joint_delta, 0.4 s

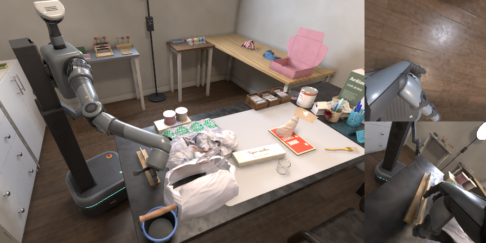R joints -23 68 32 45 101 -105 -128, 141 -724 803, 3 -2 -100, 35 94 0, 53, tips 17 -1 123, 28 93 125, 6 44 75, -13 40 66. L joints -42 15 -8 73 -92 22 -129, 212 236 502, 63 -66 -41, 11 -45 89, 96, tips 17 13 122, 29 -106 123, 6 -107 125, -18 -107 121. Torso joints 627. Base. Camera -145 -1303 1570, 50 63 -59, 78 -63 -1

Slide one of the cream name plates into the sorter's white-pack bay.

R511496491489493504492500t500500500i500499500m500500500r500500500 L500500501500501500498500m500500500 B500500500
